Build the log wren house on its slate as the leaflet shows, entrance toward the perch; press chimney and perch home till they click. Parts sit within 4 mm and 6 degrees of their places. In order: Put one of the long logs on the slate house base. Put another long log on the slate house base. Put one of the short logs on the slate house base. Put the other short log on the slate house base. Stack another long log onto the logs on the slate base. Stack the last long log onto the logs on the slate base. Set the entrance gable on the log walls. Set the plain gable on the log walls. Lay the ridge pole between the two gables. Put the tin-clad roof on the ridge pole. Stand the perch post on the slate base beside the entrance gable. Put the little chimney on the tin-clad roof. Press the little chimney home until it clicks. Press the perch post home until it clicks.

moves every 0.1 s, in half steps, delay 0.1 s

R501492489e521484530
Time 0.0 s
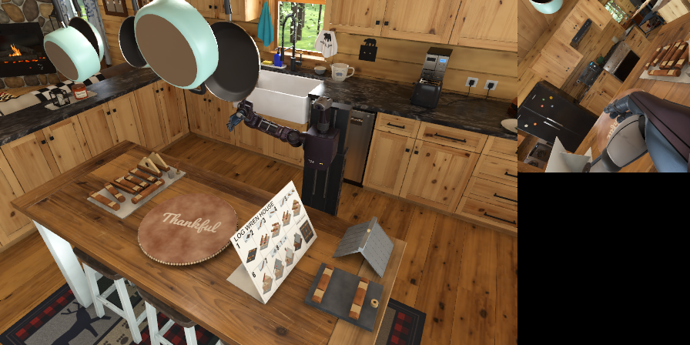C535 R472691636532501405407520469080t513490603i518589604m503590605r489590602l476588586e485736727

R496490489502502501500e524478533
R489492490502502505500e515490520
R473500487504504511500e501514507
R453506487506506520500e498518504
R438512486509508528500e498518504
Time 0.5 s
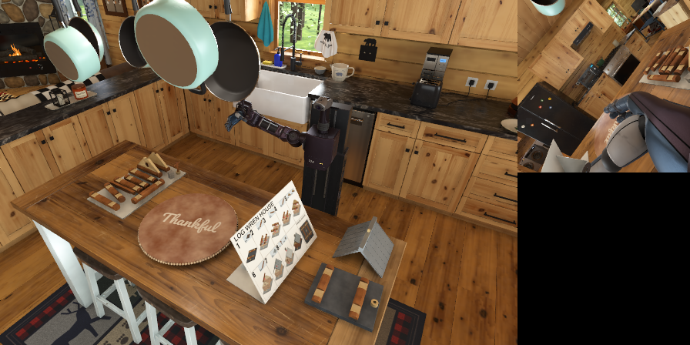C535 R466692636529505404405514472080t513490603i518589604m503590605r489590602l476588586e486734728

R398572463527512533500e471556468
R403552472528510540500e469562454
R407520481525508550500e482532467
R408516490528508558500e502496496
R399552479541510559500
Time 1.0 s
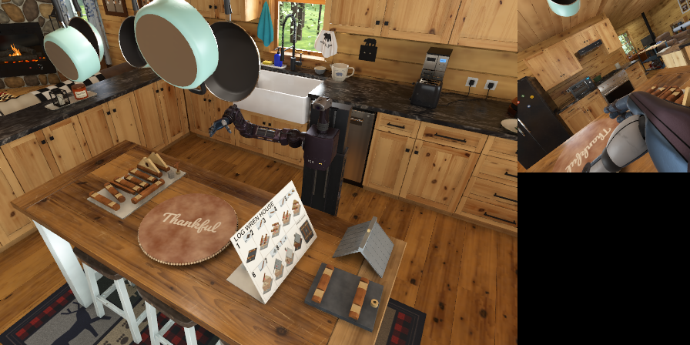C535 R443704634514534407404483479080t513490603i518589604m503590605r489590602l476588586e478747714

R392578467551508560500
R394588461562506560500
R401590462568502561500
R412584465573498561500
R421578470576494558500
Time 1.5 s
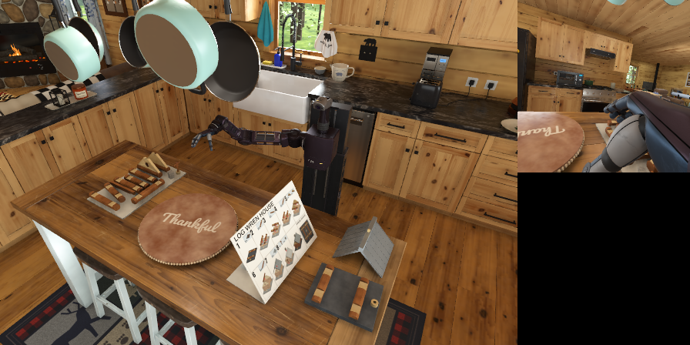C535 R419726627484576437422451461080t513490603i518589604m503590605r489590602l476588586e475751697

R432566475576492556500
R440554478574492550500
R449542482569490546500
R458530487562490538500
R466520493554490532500
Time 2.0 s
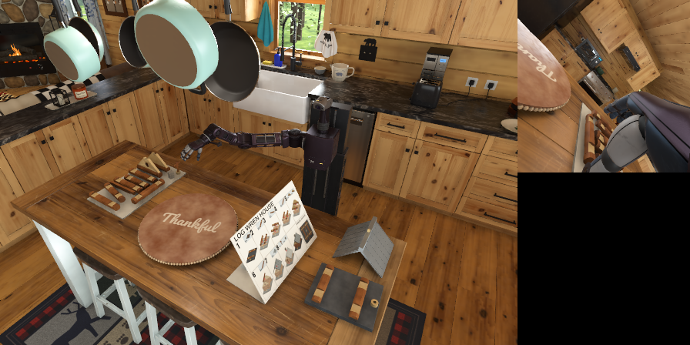C535 R404739624452587485447458426080t513490603i518589604m503590605r489590602l476588586e475748682

R474510494542492524500
R480506495529496518500e498468532
R487502494517498510500e498466550
hold
hold
